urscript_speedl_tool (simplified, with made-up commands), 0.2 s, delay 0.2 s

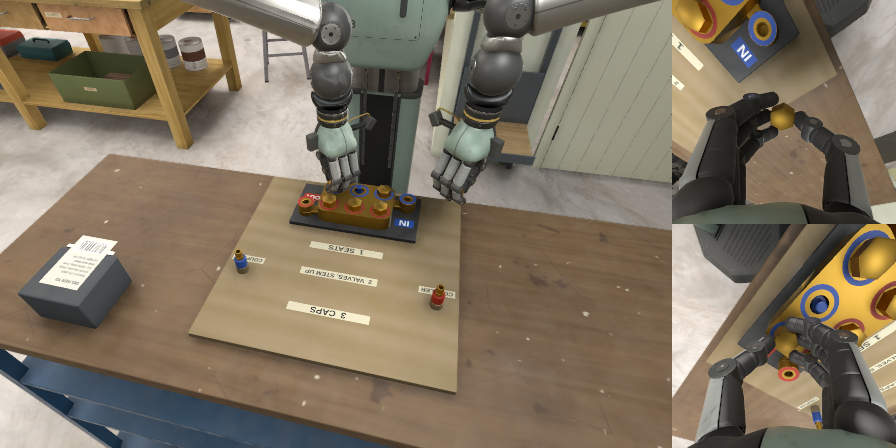R -14 542 672, 0 100 1, 55 1 -84, 23, tips 0 -19 145, 23 11 144, 0 22 148, -23 12 144. L 226 501 585, -6 100 -4, 80 7 60, 23, tips 0 19 145, 23 -15 145, 0 -21 147, -23 -13 145. Base. Camera 618, -1 71 70, 100 2 0

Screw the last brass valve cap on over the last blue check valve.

right: speedl(in_tool([0.000, 0.000, 0.000, 0.00, 0.00, 0.00]), a=5)
right: rq_move(192)
right: set_thumb([0.000, -0.021, -0.003])
right: set_index([0.000, 0.016, 0.000])
right: set_middle([0.000, 0.020, -0.004])
right: set_ring([0.000, 0.016, 0.000])
left: speedl(in_tool([0.000, 0.000, 0.000, 0.00, 0.00, 0.00]), a=5)
left: rq_move(239)
left: set_thumb([0.000, 0.000, 0.000])
left: set_index([0.000, 0.000, 0.000])
left: set_middle([0.000, 0.000, 0.000])
left: set_ring([0.000, 0.000, 0.000])
set_base([0.000, 0.000, 0.00])
